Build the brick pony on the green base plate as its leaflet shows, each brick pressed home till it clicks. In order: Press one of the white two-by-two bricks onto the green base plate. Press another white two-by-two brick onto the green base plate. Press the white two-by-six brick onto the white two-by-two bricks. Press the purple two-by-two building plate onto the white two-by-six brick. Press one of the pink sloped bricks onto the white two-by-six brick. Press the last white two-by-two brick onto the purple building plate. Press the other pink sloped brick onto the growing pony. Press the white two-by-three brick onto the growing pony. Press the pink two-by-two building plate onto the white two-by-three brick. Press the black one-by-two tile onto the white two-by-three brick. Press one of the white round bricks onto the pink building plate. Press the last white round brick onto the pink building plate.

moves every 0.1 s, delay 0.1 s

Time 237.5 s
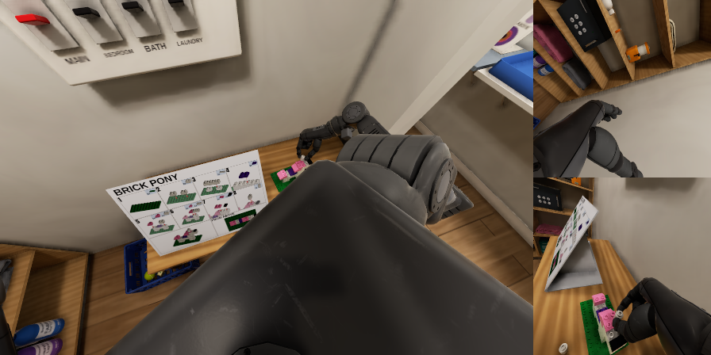C562 R537642349480592467408493537004t515533624i516558625m507545563r490543556l478541551e600597289 L342576271448486584581460543096t515512623i521394624m504394625r487393622l472396602e409610178 E456562

R499506501
R498504501
R499503501
R499504500
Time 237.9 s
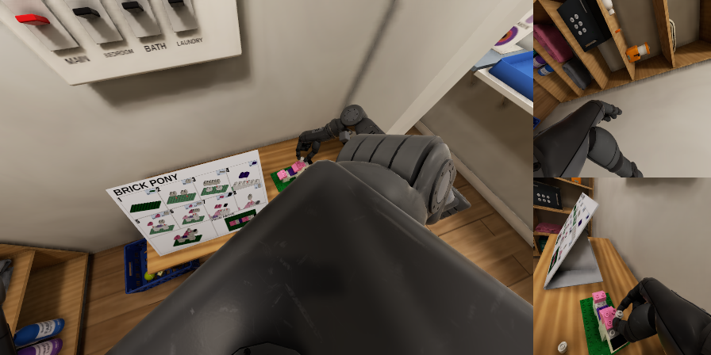C562 R536644349480592467408493538004t515533624i516558625m507545563r490543556l478541551e600598289 L342576271448486584581460543096t515512623i521394624m504394625r487393622l472396602e409610178 E456562

R499505500
R500506500
R500505500500500499500
hold
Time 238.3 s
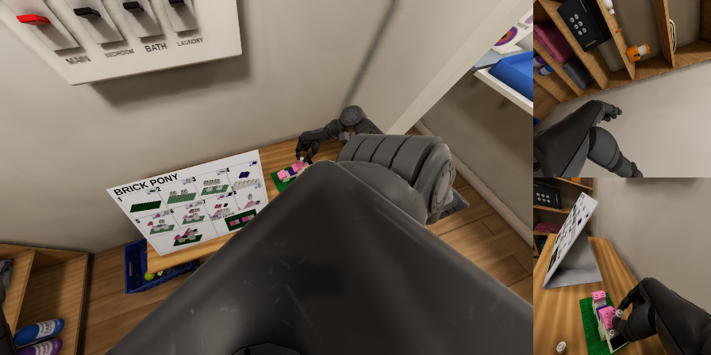C562 R537645350480592468408493538003t517534624i516558626m507545563r490543556l478541551e599599289 L342576271448486584581460543096t515512623i521394624m504394625r487393622l472396602e410610178 E456562

R500505499t500517494
hold
R500504499
R499501500
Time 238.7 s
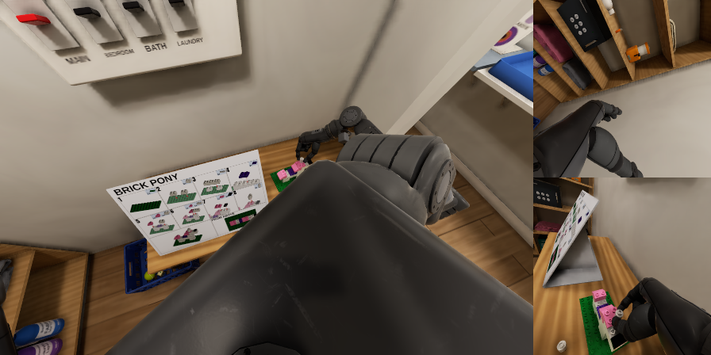C562 R537646350480593468408493538003t517534624i516558626m507545563r490543556l478541551e600599289 L342576271448486584581460543096t515512623i521394624m504394625r487393622l472396602e410611178 E456562

R499498500
R498496501
R498495501t499517494i503480492
R499494500
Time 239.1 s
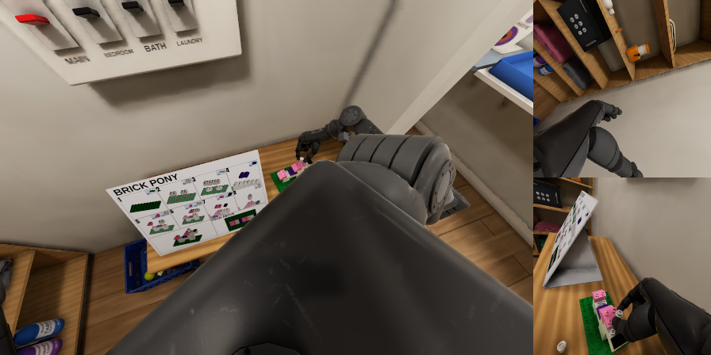C562 R536645350480593468408493538003t517534624i516558626m507545563r490543556l478541551e599599289 L342576271448486584581460543096t515512623i521394624m504394625r487393622l472396602e409610178 E456562

R501495499
hold
hold
hold
R499501501
